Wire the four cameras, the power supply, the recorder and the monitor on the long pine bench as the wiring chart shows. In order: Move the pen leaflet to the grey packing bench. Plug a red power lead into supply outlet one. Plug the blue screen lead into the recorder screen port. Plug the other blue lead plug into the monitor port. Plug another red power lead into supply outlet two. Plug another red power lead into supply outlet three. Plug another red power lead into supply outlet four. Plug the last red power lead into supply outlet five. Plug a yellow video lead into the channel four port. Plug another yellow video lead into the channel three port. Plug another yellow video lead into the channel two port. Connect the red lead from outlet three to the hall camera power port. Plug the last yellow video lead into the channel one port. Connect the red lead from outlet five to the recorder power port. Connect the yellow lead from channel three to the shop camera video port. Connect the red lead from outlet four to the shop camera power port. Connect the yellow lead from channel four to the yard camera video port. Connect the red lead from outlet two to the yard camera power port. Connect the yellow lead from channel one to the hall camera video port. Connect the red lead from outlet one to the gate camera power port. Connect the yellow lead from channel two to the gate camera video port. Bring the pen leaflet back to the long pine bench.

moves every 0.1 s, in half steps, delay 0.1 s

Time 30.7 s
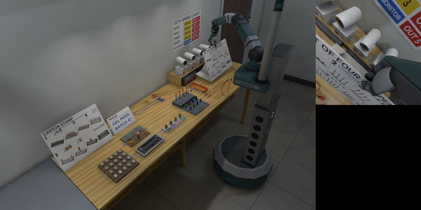C536 R622732802541585468440552560000t516539624i521551625m505552625e645646723

R506426432
R490440419
R475454412
R468462409
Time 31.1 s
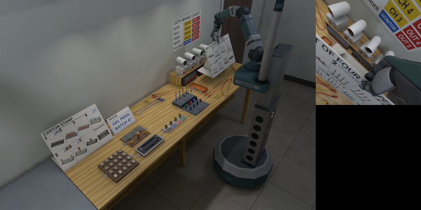C536 R623716788541586468439552560000t516539624i521551625m505552625e648630709

R464468409497500501500
R460470408
R458472407
R455474408497500501500
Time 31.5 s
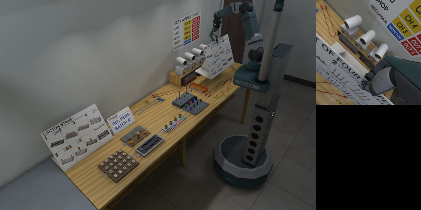C536 R616709768540586468439551560000t516539624i521551625m505552625e649619694

R453476410
R453476410497500501500
R453478410
R453480410496500500500t505531484m499490495
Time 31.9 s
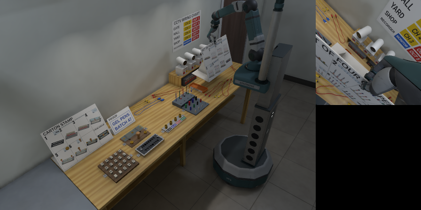C536 R607704749539586468438551560000t516539624i521551625m505552625e650612680

R457482420
R463484435497500501500
R471490451
R480494467m502491496
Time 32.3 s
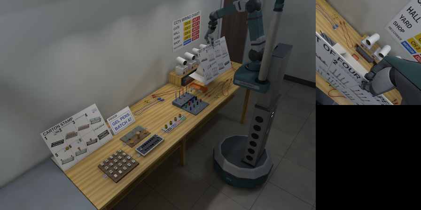C536 R598700730538586467437551559000t516539624i521551625m503551625e653609670

R489496483
R494496493
hold
hold
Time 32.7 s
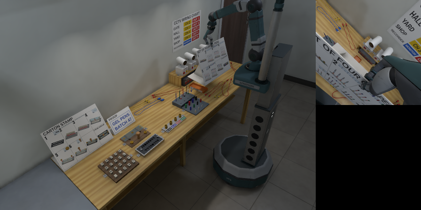C536 R596699727538586466437551558000t516539624i521551625m505552625e653609669

hold
B500500502
B500500506
B500500513
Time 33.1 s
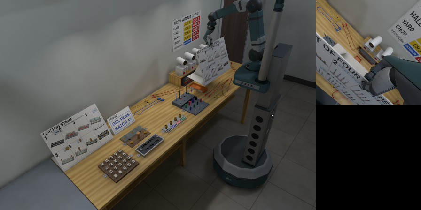C536 R596699727538586466437551558000t516539624i521551625m505551625e653609669

B500500521
B500500528
B500500534
B500500541
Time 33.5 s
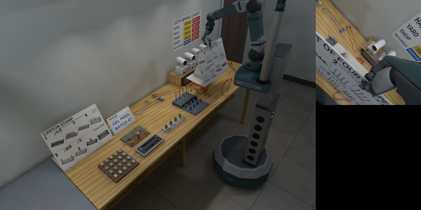C536 R591699722540586468434551555000t516539624i521551625m505551625e651609667

B500500547
R499498497 B500500552
B500500557
B500500563
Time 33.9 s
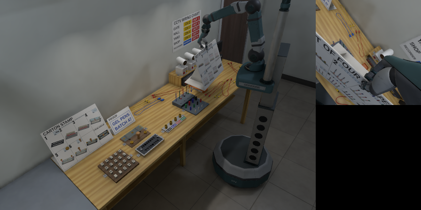C536 R581699709544586474427551545000t516539624i521551625m505551625e648609663

B500500568
B500500571
B500500575
B500500578
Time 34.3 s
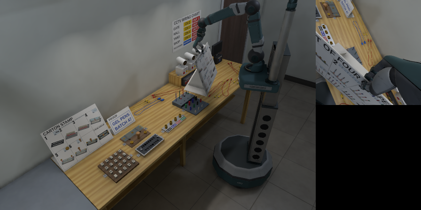C536 R570699688548586484419551529000t516539624i521551625m505551625e645609657

R499498499 B500500580
B500500582
B500500584
B500500585
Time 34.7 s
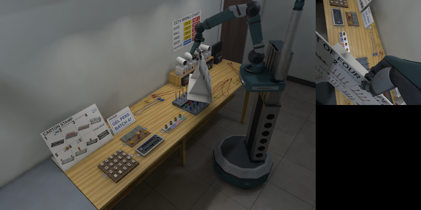C536 R562699657551586497414551506000t516539624i521551625m505551625e643609647

B500500584
B500500584
B500500583
B500500581
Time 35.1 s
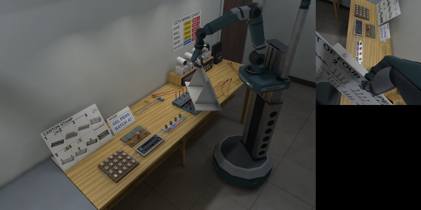C536 R562699631550586509415551487000t516539624i521551625m505551625e643609640

B500500579
B500500576
B500500572
B500500568
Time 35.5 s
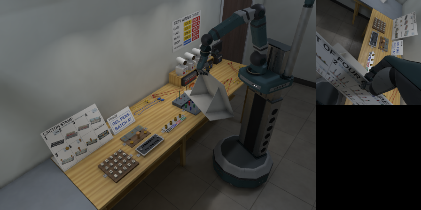C536 R569699603547586521421551467000t516539624i521551625m505551625e645609632

B500500564
B500500559
B500500554
R500500502 B500500549
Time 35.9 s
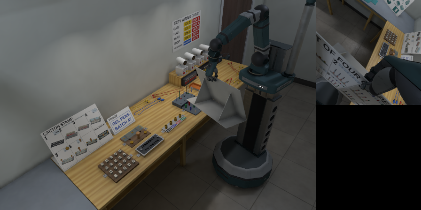C536 R579699583542586529429551452000t516539624i521551625m505551625e648609625

B500500542
B500500536
B500500529
B500500523
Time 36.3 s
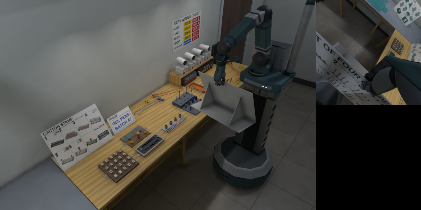C536 R588700571538586535436551443000t516539624i521551625m505551625e651609622

B500500515
R498498501 B500500508
B501500503
B504500500
